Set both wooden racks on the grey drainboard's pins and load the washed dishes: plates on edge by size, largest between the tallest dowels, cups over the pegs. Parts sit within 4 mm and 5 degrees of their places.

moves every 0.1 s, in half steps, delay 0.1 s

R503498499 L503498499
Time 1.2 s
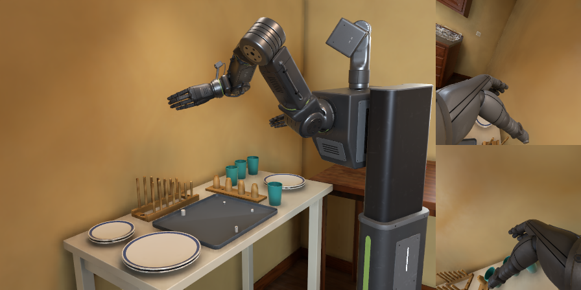C514 R565587698418529450448499585081t513490603i518589604m503590605r489590602l476588586e664611657 L465543583422535553556500583081t513510603i518411604m503411605r489410602l476412586e527500514

R503496499 L503494499
R503486499e500488500 L503486499e499488502
R501474498e498476499 L501474498e499476502
R501460498e498460499 L502460496e497460501
R501446498e497448501 L502448496e499450502
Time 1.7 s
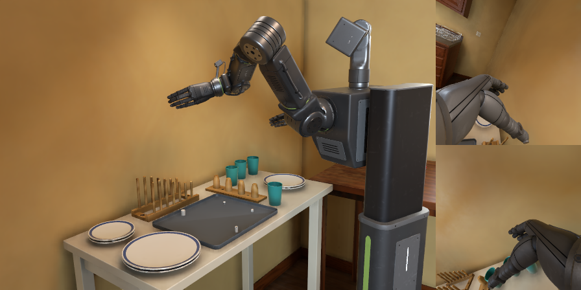C514 R565585698418529450448500585081t513490603i518589604m503590605r489590602l476588586e663608657 L465540583422535553556500583081t513510603i518411604m503411605r489410602l476412586e527497514

R503434499e498440504 L503434497e503444499
R503432499e498440504 L503432499e503442499
R503436499e499442502 L503434499e502442501
R503440499e499442502 L503440499e499444502
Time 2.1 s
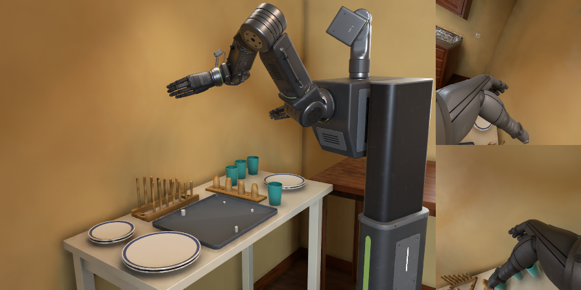C514 R565575698418529450448500585081t513490603i518589604m503590605r489590602l476588586e663599658 L465530583422535553556500583081t513510603i518411604m503411605r489410602l476412586e528488513

R501442498e500444500 L503442499e499444502
R501442498e499444502 L503442499e499444502
R502444496e500446500 L501446498e499444502
R503446497e500446500 L502448496e497446503
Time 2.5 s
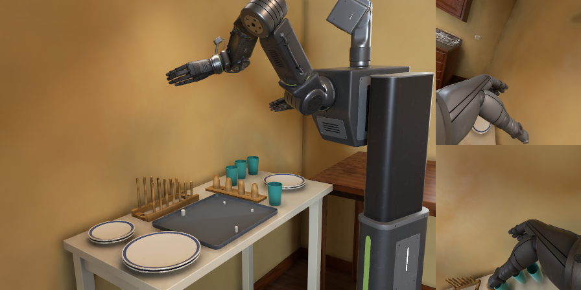C514 R565566698418529450448500585081t513490603i518589604m503590605r489590602l476588586e663590658 L465521583422535552556500583081t513510603i518411604m503411605r489410602l476412586e528479513

R503446497e500446500 L502446496e497446503
R503444499e498444499 L503444497e497444501
R501444498e498444499 L503442499e497442503
R501442498e497442501 L503442499e498442504
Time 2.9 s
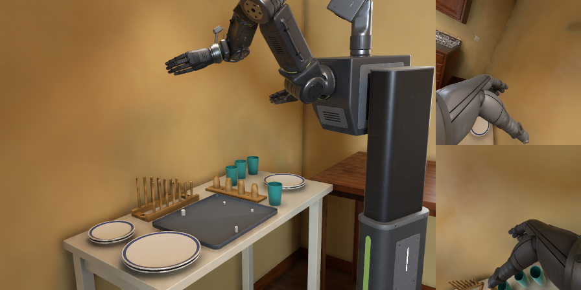C514 R565557698418529450448500585081t513490603i518589604m503590605r489590602l476588586e663581658 L465513583422535552556500583081t513510603i518411604m503411605r489410602l476412586e528471513

R501444498e500444500 L503444499e497444503
R503442499e499444502 L503442499e499444502
R503444499e500446500 L503444499e497446501
R503444499e498446499 L503444497e499446502
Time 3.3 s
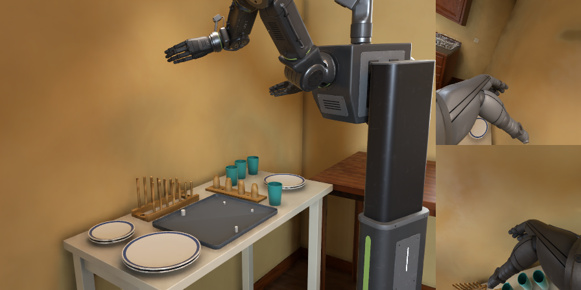C514 R565548698418529450448500585081t513490603i518589604m503590605r489590602l476588586e663572658 L465504583422535553556500583081t513510603i518411604m503411605r489410602l476412586e528462513

R503448499e499448497 L503448497e497446503
R503458499e500450496 L502458496e491446505
R503470499e500464496 L501470498e490460507
hold
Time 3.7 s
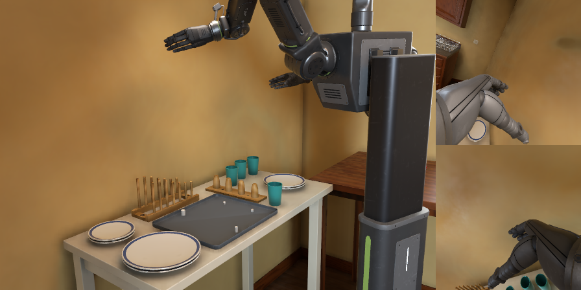C514 R565540698418529450448499585081t513490603i518589604m503590605r489590602l476588586e663564657 L465496583422535553556500583081t513510603i518411604m503411605r489410602l476412586e527453513

hold
hold
hold
hold
L503500497
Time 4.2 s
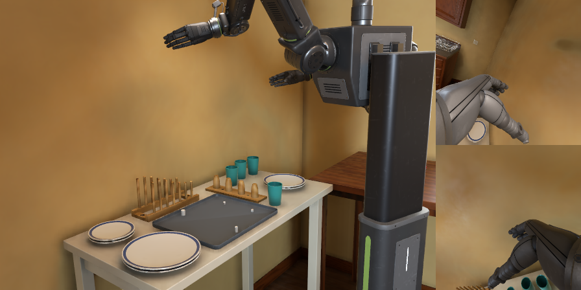C514 R565539698418529450448500585081t513490603i518589604m503590605r489590602l476588586e663563657 L465495583422535552556500583081t513510603i518411604m503411605r489410602l476412586e527452514

R502498496 L505512502505502494500
L508540512512504479500e481510503
L516578529523506458500e465520504
L532620545536508435500e448532508
L557654565549508410500e433550507
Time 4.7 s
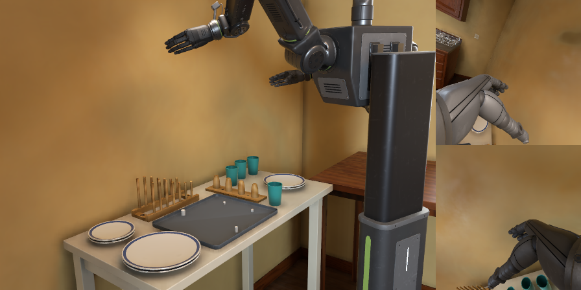C514 R565539698418529450448500585081t513490603i518589604m503590605r489590602l476588586e663563657 L467502586428540557557487581081t513510603i518411604m503411605r489410602l476412586e522455514

L590676582561504387500e420568508
L630680597574494364500e411586508
L669664612583482342500e406606510
L697626623590466323500e407626513
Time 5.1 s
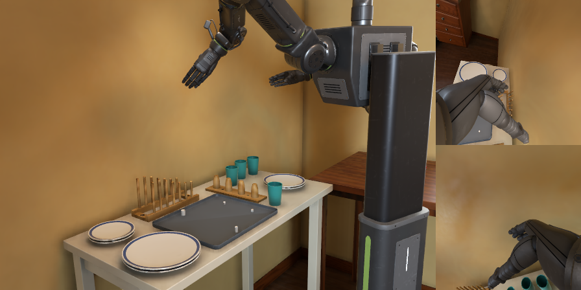C514 R565539698418529450448500585081t513490603i518589604m503590605r489590602l476588586e663563657 L482531600459553574531432566081t513510603i518411604m503410605r489410602l476412586e509467516

L708576632588448307500e409644512
L695520633583430294500e420664513
L655474628571412282500e435680513
L598446618555398273500e456696511
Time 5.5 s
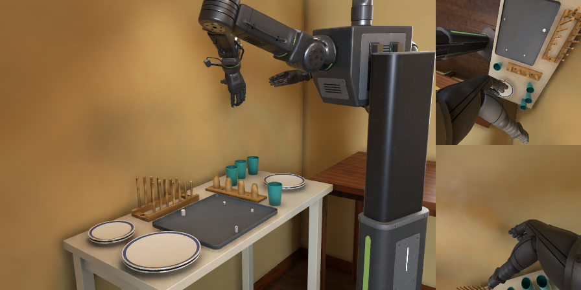C514 R565539698418529450448500585081t513490603i518589604m503590605r489590602l476588586e663563657 L514543622485540590433428521081t513510603i518411604m503410605r489410602l476412586e496490518

L532446604537388269500e475704511
L475472585517386269500e496708509
L437520562500386274500e518702508
L424570538482392284500e539690506
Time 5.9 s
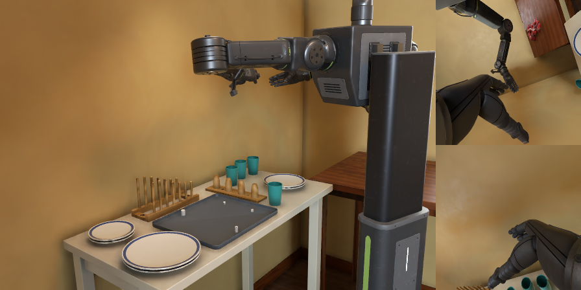C514 R565539698418529450448500585081t513490603i518589604m503590605r489590602l476588586e663563657 L520536638481544588419543461081t513510603i518411604m503410605r489410602l476412586e493520520

L434618515469402295500e555674505
L461648494459414311500e566654503
L494660480453426330500e571634503
L524654471452440352500e571610503
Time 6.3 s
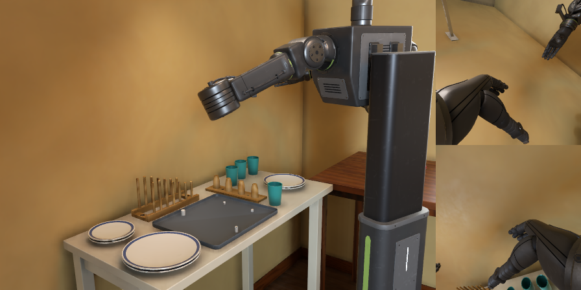C514 R564539698418529450448500585081t513490603i518589604m503590605r489590602l476588586e664563657 L510554641505569572525569432081t513510603i518411604m503410605r489410602l476412586e502546520

L545634468455454375500e565590503
L553606469462468400500e556568503
L549576474469478427500e542548503
L536546483479488453500
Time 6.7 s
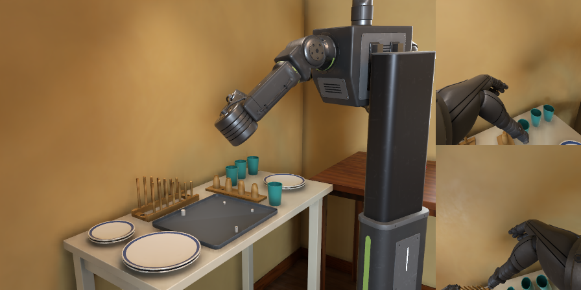C514 R565539698418529450448500585081t513490603i518589604m503590605r489590602l476588586e663563657 L517575636538570560574516434081t513510603i518411604m503410605r489410602l476412586e512559520

L522524490
L511508496495498491500
L503502497
hold
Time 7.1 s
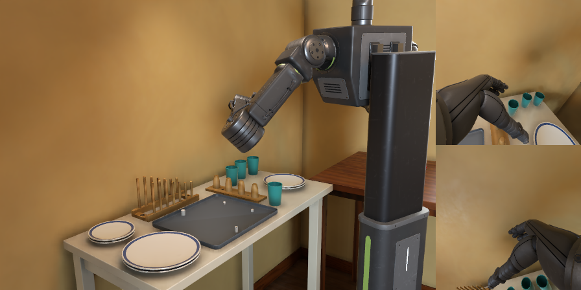C514 R565539698418529450448500585081t513490603i518589604m503590605r489590602l476588586e663563657 L521580635547568556577500437081t513510603i518411604m503410605r489410602l476412586e514560520

hold
hold
hold
R503498499 L503496497
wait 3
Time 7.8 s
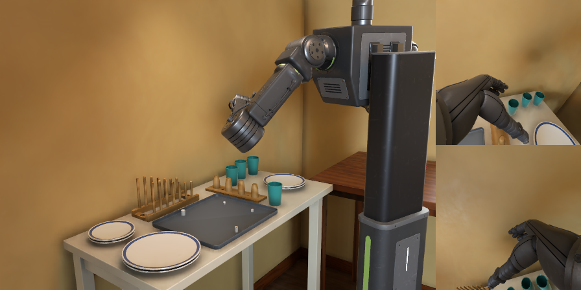C514 R565539698418529450448500585081t513490603i518589604m503590605r489590602l476588586e663563657 L521579635546568556577500437081t513510603i518411604m503410605r489410602l476412586e514560520

L490532507t500498501i500502501m500503500r500503500l500502501
L480566515t500492501i500508501m500508500r500508500l500506503
L468604523t500489501i500512501m500512500r500512500l500508504
L461626529t500488500i500512500m500512500r500512500
L458640531t500488500i500511500m500512500r500512500l500506503
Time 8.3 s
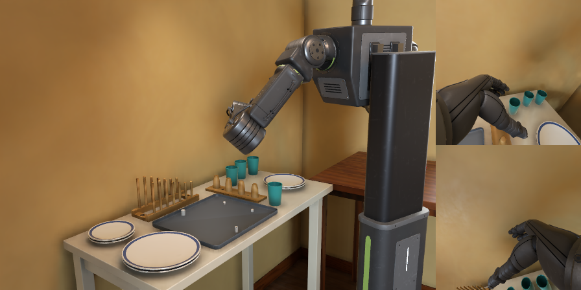C514 R565539698418529450448500585081t513490603i518589604m503590605r489590602l476588586e663563657 L518590637547568556577500436069t513501605i518421606m503420605r490420602l476418589e516564523

L454648534i500505500m500507500r500507500l500507502
L454648534t500487500i500507500m500504500r500507500l500510502
L455644532t500497500i500501500m500502500r500502500l500504501
L458632530t500494500i500503500m500502500r500503500l500504500
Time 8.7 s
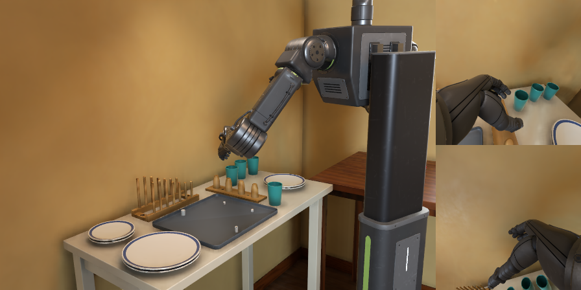C514 R565539698418529450448500585081t513490603i518589604m503590605r489590602l476588586e663563657 L510613643547568556577500436047t513488605i518430605m503429605r490430602l477428592e517568532

L463614525t501480496i500511499m500508499
L473576516t500499500i500501500m500501500
L483540508t500506500i500499500m500501500
hold
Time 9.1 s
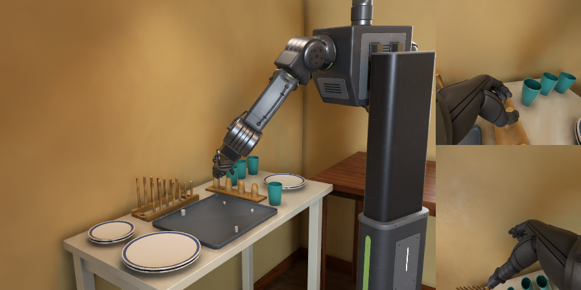C514 R565539698418529450448500585081t513490603i518589604m503590605r489590602l476588586e664563657 L505631647547568557577500436033t513479604i518435605m503433605r490432602l477431592e514568542

hold
hold
hold
L504522500502500501500
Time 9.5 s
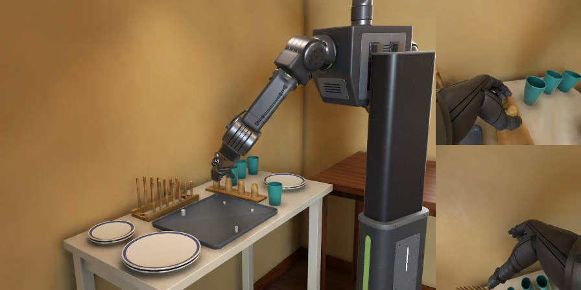C514 R565539698418529450448500585081t513490603i518589604m503590605r489590602l476588586e664563657 L504632647546568556577500437044t513489604i518432605m503432605r490432602l477431592e514569542

L504544502
L504560502
L502560501
L503544499
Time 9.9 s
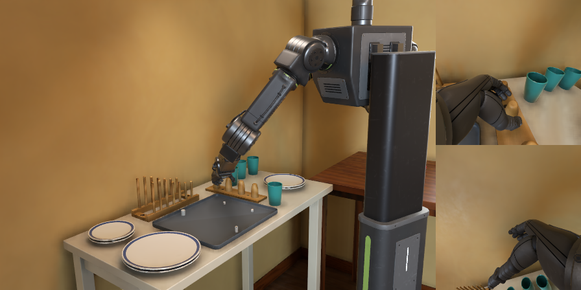C514 R565539698418529450448500585081t513490603i518589604m503590605r489590602l476588586e664563657 L505638648546568557577500437044t513489604i518432605m503432605r490432602l477431592e514569548

hold
hold
hold
L501500498l499499500
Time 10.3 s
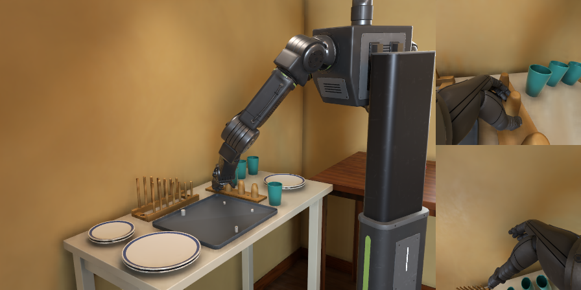C514 R565539698418529450448500585081t513490603i518589604m503590605r489590602l476588586e664563657 L505643648546568557577501437044t513489604i518432605m503432605r490432602l478431592e514569550

hold
Ll498499500
hold
Lt500495500i500505500m500505500r500505500l498505500
hold
Lt500495500i500505500m500505500r500505500l499506500
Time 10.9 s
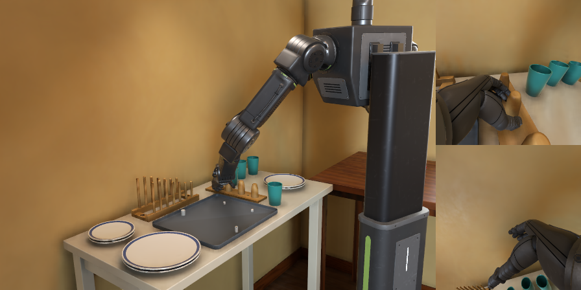C514 R565539698418529450448500585081t513490603i518589604m503590605r489590602l476588586e664563657 L504643648546568557577501437040t513487604i518435605m503435605r490434602l478432591e514569550

Lt500496500i500505500m500505500r500505500l499506500
Lt500496500i500505500m500505500r500505500l499506500
Li500505500m500505500r500505500l498506500
Lt500496500i500506500m500505500r500505500l498506500
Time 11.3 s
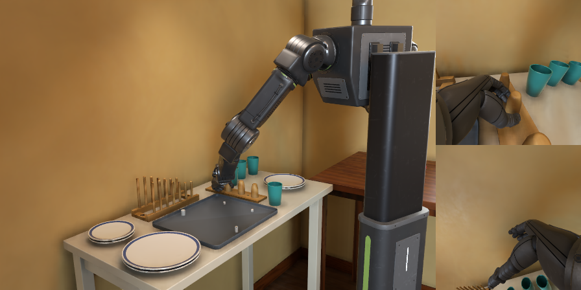C514 R565539698418529450448500585081t513490603i518589604m503590605r489590602l476588586e664563657 L504643648546568557577501437029t513482604i518441605m503441605r490440602l479438591e513569550

Lt500496500i500505500m500505500r499505500
Lt500501500i500501500m500505500r500505500l499505500
Lt500499500i500503500m500501500r500506500l499506501
Lt500491498i500506498m500501499r500504500
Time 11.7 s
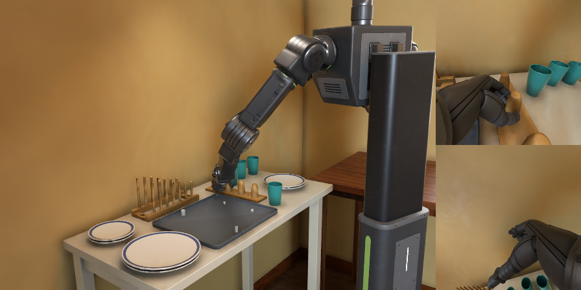C514 R565539698418529450448500585081t513490603i518589604m503590605r489590602l476588586e664563657 L504643648546568557577501437026t513482605i518443606m503445606r490446602l478444591e513569550

Lt501481495i500509497m500502498
Lt501477493i500511496m500504498r500501500l497501500
Lt502479494
Li499511497r500502500l497501500
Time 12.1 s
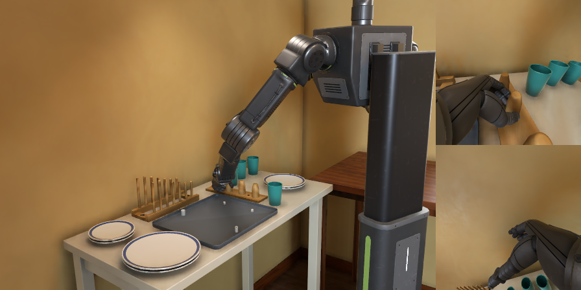C514 R565539698418529450448500585081t513490603i518589604m503590605r489590602l476588586e664563657 L505643648546568557577501437023t513480604i518445605m503446604r490450602l479447592e514569550

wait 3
L501496498
L501492498
L501480498
L503466499t502483496i500511497
L503450499t502486497i500509498
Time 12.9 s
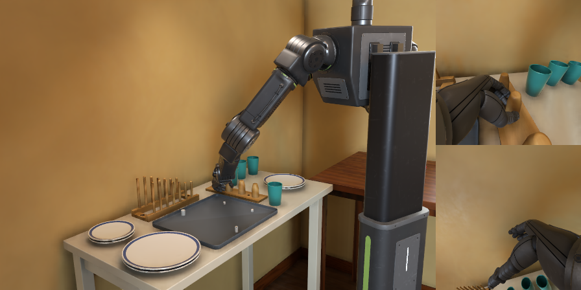C514 R565539698418529450448500585081t513490603i518589604m503590605r489590602l476588586e664563657 L504642648546568557577501437022t512480604i518444606m503445605r490451602l477447592e514569548

L503438499m500503499
L503440499t504485496i499509497m500504499
L503458499t504483495i499510497l501500500
Lt505481495i499511497l501501500
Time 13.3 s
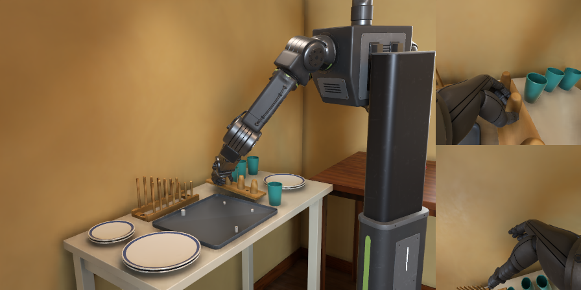C514 R565539698418529450448500585081t513490603i518589604m503590605r489590602l476588586e664563657 L505633648546568557577501437023t511480604i518445606m503445605r490451602l476448592e515569542

Lt505481494
Li499512496m500505498
hold
hold
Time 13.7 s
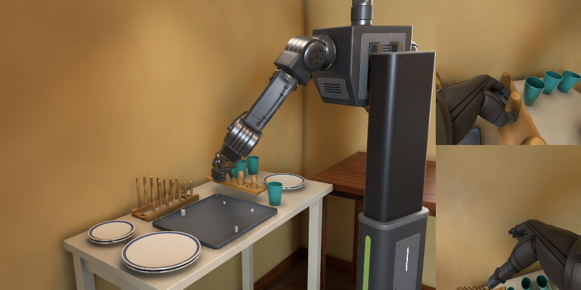C514 R565539698418529450448500585081t513490603i518589604m503590605r489590602l476588586e664563657 L505632648546568557577501437022t512479604i518444606m503445605r490451602l477449592e515569542

hold
hold
L503498497
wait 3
L501466487
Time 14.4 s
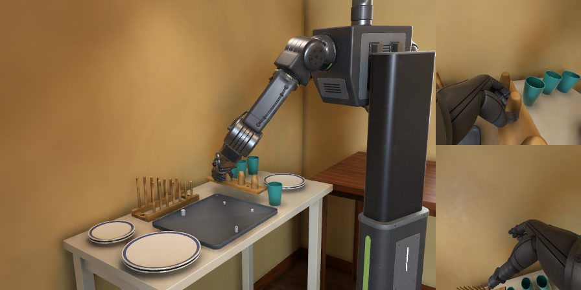C514 R565539698418529450448500585081t513490603i518589604m503590605r489590602l476588586e664563657 L505632648546568557577501437022t512479604i518444606m503445605r490451602l477449592e515569542

L502432475498500499500e494486454
L502396461e489476432
L502378451496500498500e482464422
L503380434t506481495e479452414
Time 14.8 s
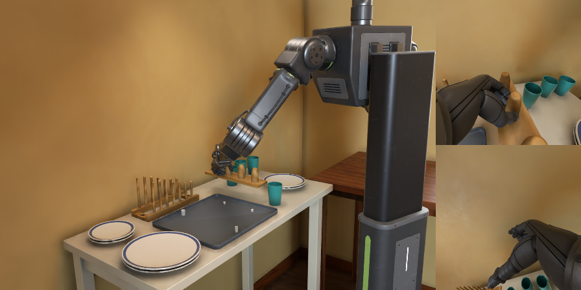C514 R565539698418529450448500585081t513490603i518589604m503590605r489590602l476588586e664563657 L505619643546569556578500437022t512479604i518444606m503445605r490451602l477449592e514567533

L504396417496500498500e477438409
L506434398e484430403
L507476387496500498500e491430406
L508526390496500498500e504446423
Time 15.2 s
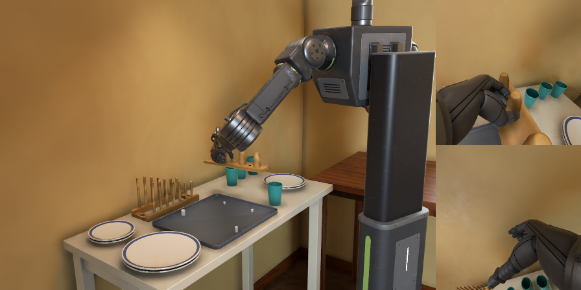C514 R565539698418529450448500585081t513490603i518589604m503590605r489590602l476588586e663563657 L505606628546570555578498437022t514479604i518444606m503445605r490451602l477449592e512557517

L505566399e511468446
L504600417496500498500e513494475
L503618434e512512497
L504620447496498498500t503481494m501504499e510522513
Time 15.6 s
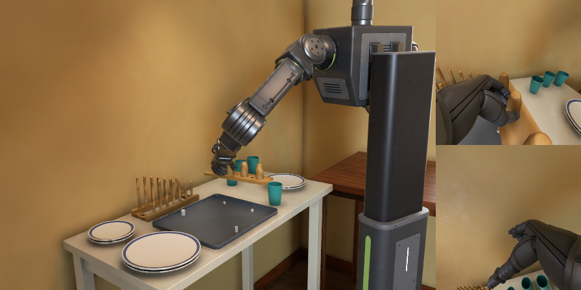C514 R565539698418529450448500585081t513490603i518589604m503590605r489590602l476588586e663563657 L505620614546570554578497437022t514479605i518444606m503445605r490451602l478449592e514554510

L503608458
L504574471
L503540484497500501500
hold
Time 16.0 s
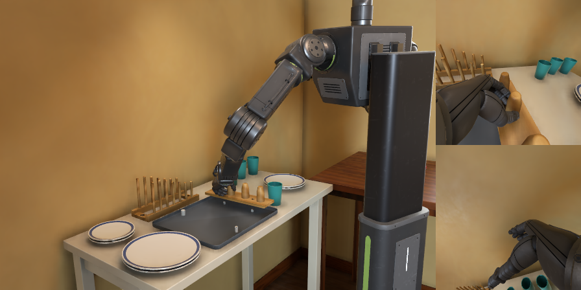C514 R564539698418529450448500585081t513490603i518589604m503590605r489590602l476588586e663563657 L506634609546570554578496438022t513479604i518444606m503445605r490451602l477449592e515557513

hold
hold
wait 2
L503508499500502500500
L500518500499504502500
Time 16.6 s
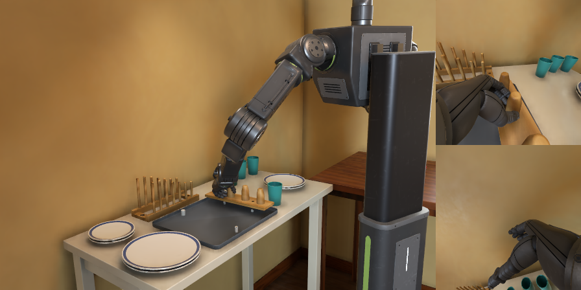C514 R565539698418529450448500585081t513490603i518589604m503590605r489590602l476588586e663563657 L505635609546571553578496438022t513479604i518444606m503445605r490451602l477449592e515557513

L500524500499506502500
L500524500
L501524498
L501524498
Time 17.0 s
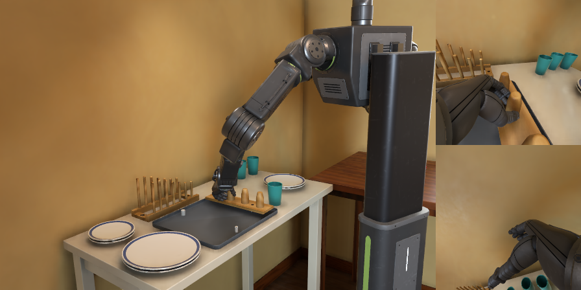C514 R565539698418529450448500585081t513490603i518589604m503590605r489590602l476588586e663563657 L505639609547571552577497436022t513479604i518444606m503445605r490451602l477449592e513558517

L503518499
hold
hold
hold
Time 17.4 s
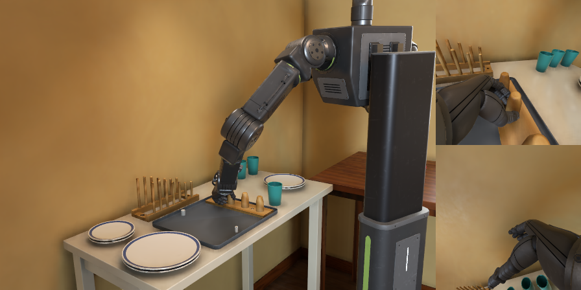C514 R565539698418529450448500585081t513490603i518589604m503590605r489590602l476588586e663563657 L505642609547571552577496436022t513479604i518444606m504445605r490451602l477449592e513559518

Lt503486497i499509498m500504499
Lt501495499i500503499m500501499
Lt500501500i500499500m500499500r500499500
Lt500501500i500499500m500498500r500498500l500498500
Lt500502500i500498500m500498500r500497500l500497500
Lt500502500i500498500m500497500r500497500l500496500
Lt500505499i500494499m500494500r500493500l500493500
Lt500509500i500490500m500489501r500485500l499486500
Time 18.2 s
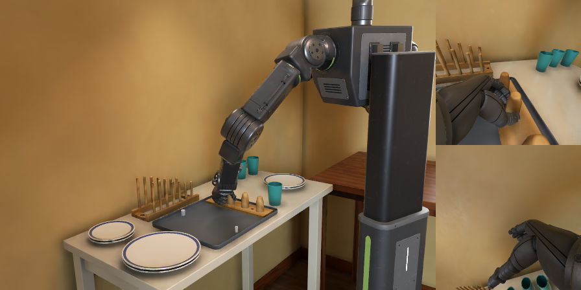C514 R565539698418529450448500585081t513490603i518589604m503590605r489590602l476588586e663563657 L505642609547571552577496436029t512482605i518441606m503442605r490448602l478445592e513559518

Lt500513500i500486500m500485500r500481500l500480499
Lt500516500i500484500m500483500r500478500l499480497
Lt500517500i500483500m500482500r500480500l500483495
Lt500516499i500486499m500483500r500480499l499486494
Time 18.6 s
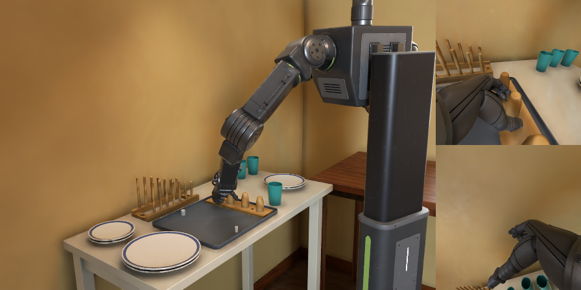C514 R565539698418529450448500585081t513490603i518589604m503590605r489590602l476588586e663563657 L505641609547571552577496436061t512497605i518424606m503424605r490426603l477423591e513559518

Li500491499r500483498l500491496
L501500498502500501500i500496499r499487497
Lt500505498i500495498r500496499
Lt500506498i500494498m500495499r500502501
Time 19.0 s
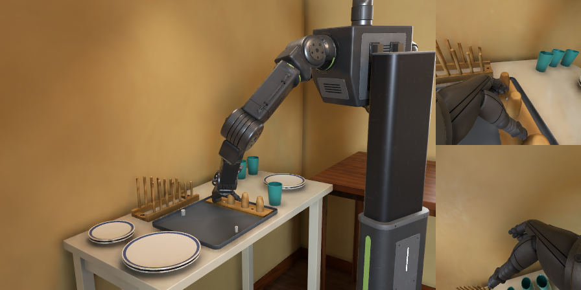C514 R565539698418529450448500585081t513490603i518589604m503590605r489590602l476588586e663563657 L505642609547571552577497436080t513506604i518415606m503414606r490405600l477412586e513559518

Lt500507498i500493498m500494499r500505502
Lt500507498
Lt500508497i499492497m500493499
Lt499510497i499491497
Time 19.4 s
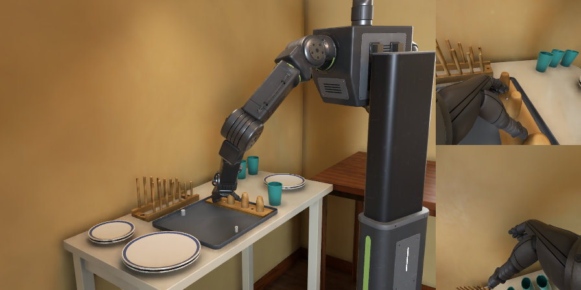C514 R565539698418529450448500585081t513490603i518589604m503590605r489590602l476588586e663563657 L505642609547571552576497436080t513506605i518414605m503413606r490409602l477412586e513559518

Lt499511496m500492499
Lt500512495i499490496m500492498
Lt500513495m500492498
Lt500515495i499490496m500491498
Lt500516494i499489496
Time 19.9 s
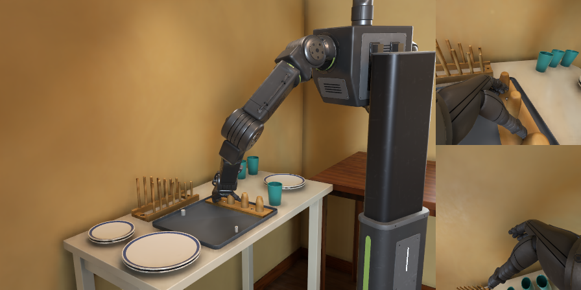C514 R565539698418529450448500585081t513490603i518589604m503590605r489590602l476588586e663563657 L505642609547571552577497436079t513505605i518414605m503413606r490410602l477412586e513559518

Lt500517493i499489495
Lt499517493i499488495m501490498
Lt499518492m501490497
Lt499519492i499487494m501489497
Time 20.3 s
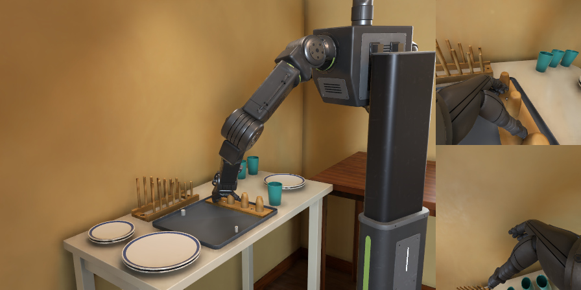C514 R565539698418529450448500585081t513490603i518589604m503590605r489590602l476588586e663563657 L505642609547571552577497436080t513505605i518414605m503413606r490410602l477412586e513559518

Lt499520491i499486494
Lt499521491m501488497
Lt499522490i499485493
Lt499523490
Lt499524489i499484493m501487497
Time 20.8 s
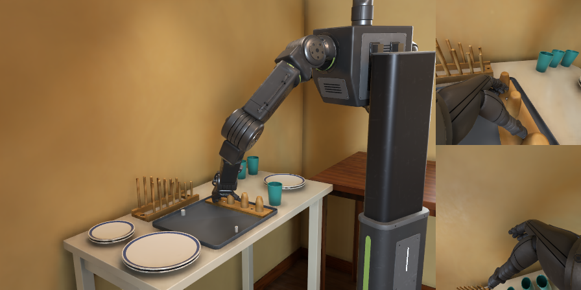C514 R565539698418529450448500585081t513490603i518589604m503590605r489590602l476588586e663563657 L505642609547571552577497436080t513505605i518413605m503412605r490410602l477412586e513559518

Lt499525489
Lt499525488i499484492
Lt499526488i499484492m501487497
Lt499527487i499483492
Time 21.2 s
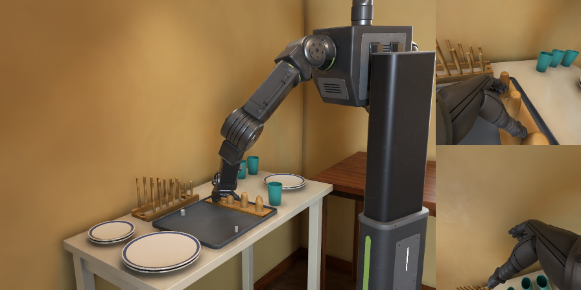C514 R565539698418529450448500585081t513490603i518589604m503590605r489590602l476588586e663563657 L505642609547571552577497436080t513505605i518413604m503412605r490410602l477412586e513559518

Li499483492m501486496
hold
Lt499528486i499486493m502486496
Li499486494
Li499488495
Lt499528486i498489496m502485496
Li498491497
Li498493498
Li498495499m502484496
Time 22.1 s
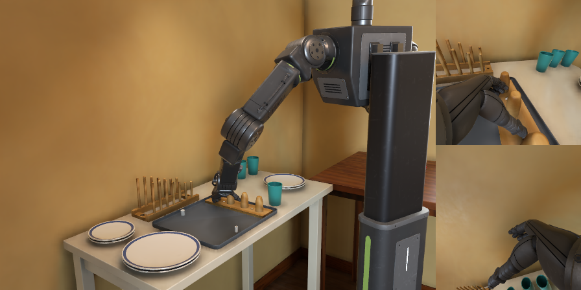C514 R565539698418529450448500585081t513490603i518589604m503590605r489590602l476588586e663563657 L505642609547571552577497436080t513505605i518414604m503412606r490410602l477412586e513559518

Li498497499
Li498498499m501483495
Li499499500m501482495
L503496499i499500500m501481494
